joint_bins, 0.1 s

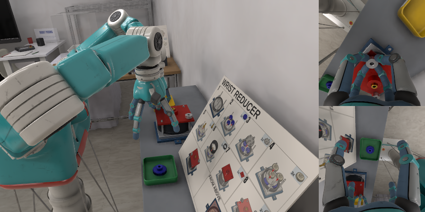R joints 126 77 -91 113 -56 92 99, 386 -251 192, 0 1 -100, -77 64 0, 126, tips 0 -73 123, 72 0 123, 0 72 123, -72 0 123. L joints 127 38 -104 97 -55 70 155, 429 50 92, 0 0 -100, 10 99 0, 20, tips 0 17 121, 16 0 121, 0 -17 121, -17 0 122. Torso joints 320. Base. Camera 363 -820 510, 7 90 -43, 99 -11 -8

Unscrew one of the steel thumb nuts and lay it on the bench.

128 128 128 128 128 128 128 255 128 128 128 128 128 128 128 128 128 128 128 128 128 128 128 128 128 128 129 11 128 128 128 128 128 128 128 128 128 128 128 128 128 128 128 128
